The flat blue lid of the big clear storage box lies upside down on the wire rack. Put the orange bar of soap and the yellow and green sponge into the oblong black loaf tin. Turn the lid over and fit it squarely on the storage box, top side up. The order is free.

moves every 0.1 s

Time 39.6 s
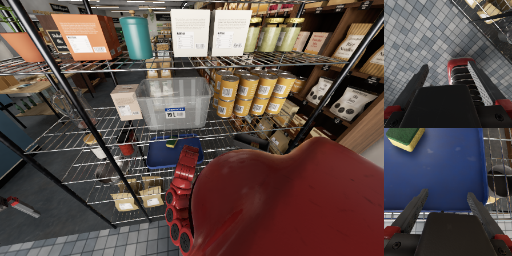C539 R491675390496581558600499508079e482641308 L358630280500600500560500580080e386567239

R453502486496494500500
R468501489497496500500
R483500494
hold
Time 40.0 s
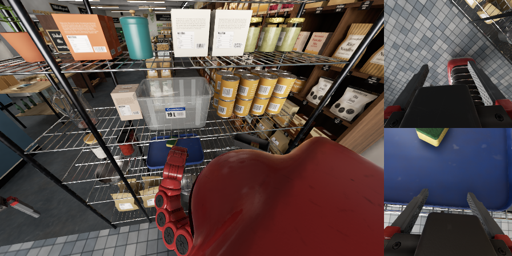C539 R477675387493584554599499514079e474638305 L359630280500600500560500580080e386567239

hold
hold
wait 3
R501500500
hold
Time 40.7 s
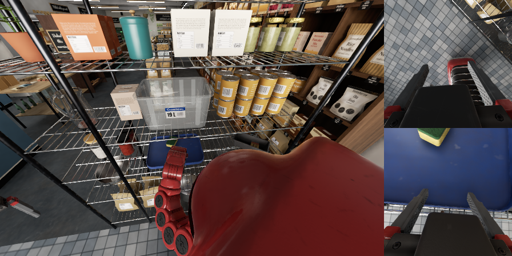C539 R477675386493584554599500514079e474638305 L358630280500600500560500580080e386567239

hold
hold
R502504499
R502510498
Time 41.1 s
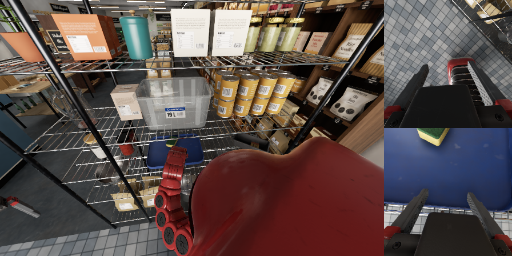C539 R477677387493584554599500514079e474639305 L358630280500600500560500580080e386567239

R503518495
R502522492500501501500
R499520486500503501500
R494513479500506500500
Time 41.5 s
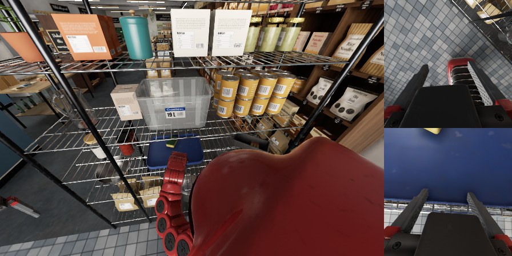C539 R477684383493584554599501512080e475642301 L358630280500600500560500580080e386567239

R486506472500509500500
R480503466499512500500
R475502464499515500500
R472501464500516500500
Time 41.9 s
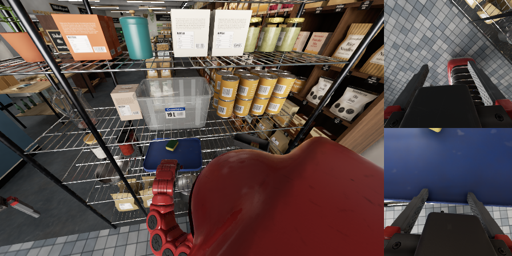C539 R470685373502584554600500497080e470643290 L358630280500600500560500580080e386567239

R470500466500517500500
R468500467500516501500e478494473
R468499469500516500500e478494479
R467499472500516500500e479494484
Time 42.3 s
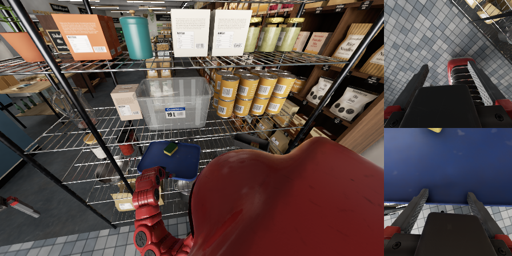C539 R458685361512584553597500477080e463641279 L358630280500600500560500580080e386567239

R468499475500515500500
R470499479500514501500
R474499482500512501500
R477499485500510501500
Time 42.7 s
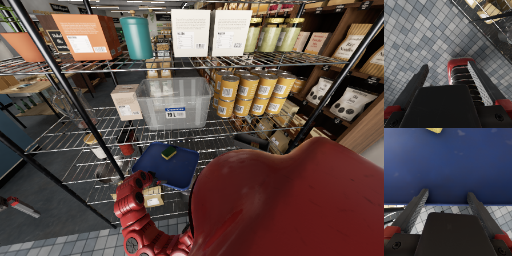C539 R448685354521584550592500462080e456640276 L359630280500600500560500580080e386567239

R482499489500507501500
R488499493500505500500
R495499496
hold
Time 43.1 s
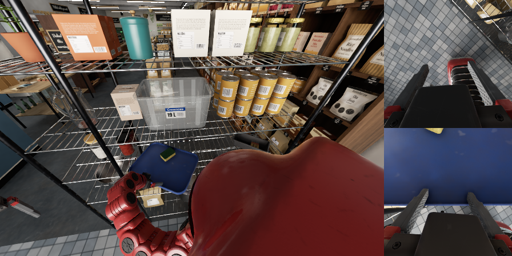C539 R443685352524583549590500456080e453639277 L359630280500600500560500580080e386567239

hold
hold
R501493501
R502486503
R503474509501501500500e492483506
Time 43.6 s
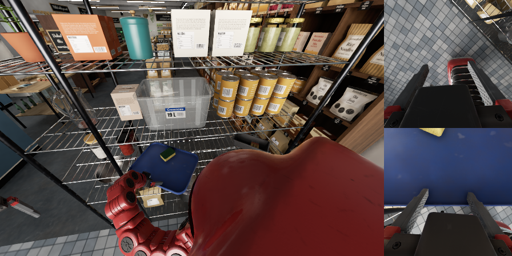C539 R444683352524584549590500456079e452638277 L359630280500600500560500580080e386567239

R504467516503501499500e490479510
R506468530506501497500
R509476543509502495500
R512485557512503494500
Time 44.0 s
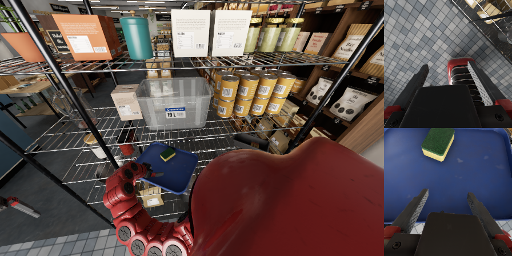C539 R445673361527580554589500455079e450633283 L359630280500600500560500580080e386567240

R513490564514503493500
R514493566515502493500
R514495561514502493500
R511496549511501495500
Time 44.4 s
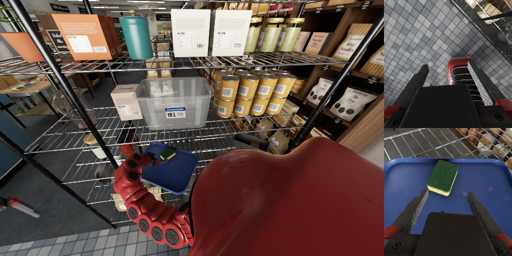C539 R450671386537565566587499451079e451637298 L359630280500600500560500580080e386567239

R508496535508500497500
R505498518
hold
R501499501501500501500
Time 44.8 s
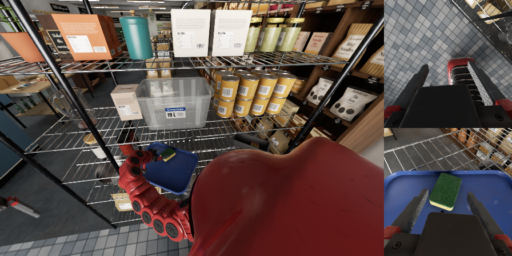C539 R451670392539561569587500451079e452638305 L359630280500600500560500580080e386567239

hold
hold
hold
R502503502
R504508505501499500500
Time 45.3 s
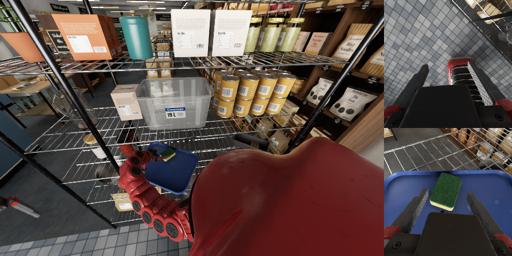C539 R451671393539561569587501451079e453638305 L359630280500600500560500580080e386567239

R506515509501499499500
R508520512
R509522514
R510522515500500500500
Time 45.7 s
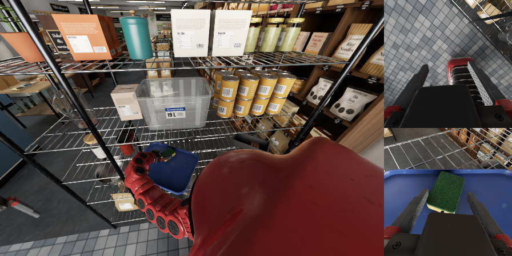C539 R454678397539560570587500451080e455641308 L359630280500600500560500580080e386567239

R509519515
R509517513
R507513510
R505509506
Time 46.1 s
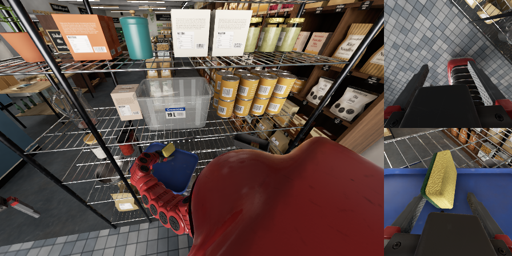C539 R456684402539560570587500451079e458644313 L359630280500600500560500580080e386567239

R503503503
R502500501
hold
R501499500500500500497
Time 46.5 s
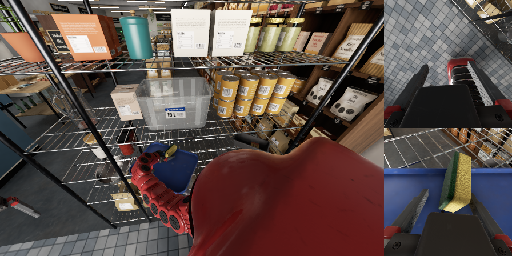C539 R457685403539560570587500452079e459644314 L359630280500600500560500580080e386567239

hold
hold
R501498499500500500497
hold
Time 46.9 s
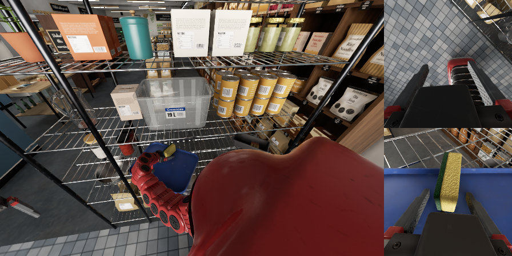C539 R457685403539560570587500451074e459644314 L359630280500600500560500580080e386567239

R501498499500500500497
hold
R501499500500500500497
hold
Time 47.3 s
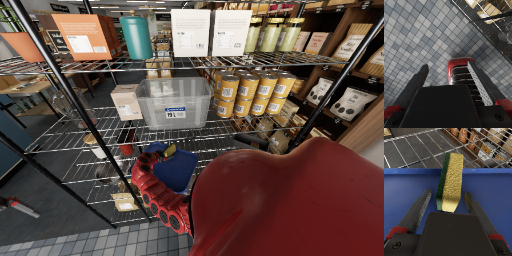C539 R457685403539560570587500451068e459644314 L359630280500600500560500580080e386567239

R501499500501500500497
hold
R500499499500500500497
hold
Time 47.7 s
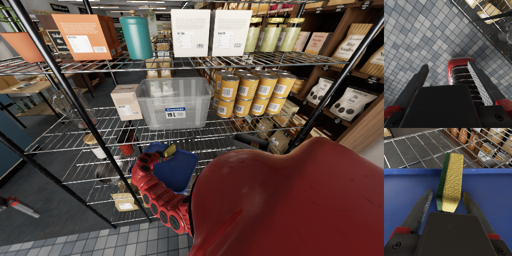C539 R457685403539560570587500451062e459644314 L359630280500600500560500580080e386567239

R501499499500500501497
hold
R501499500500500500497
hold
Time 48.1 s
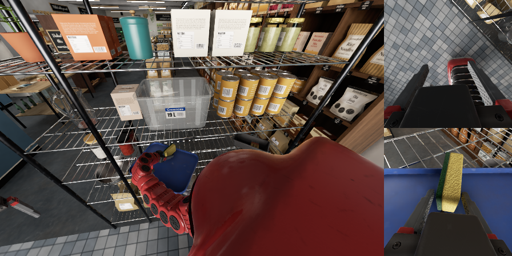C539 R457685403539560570587500451056e459644313 L359630280500600500560500580080e386567239

R501498500500500500497
R501498499
R501499499500500500497
hold
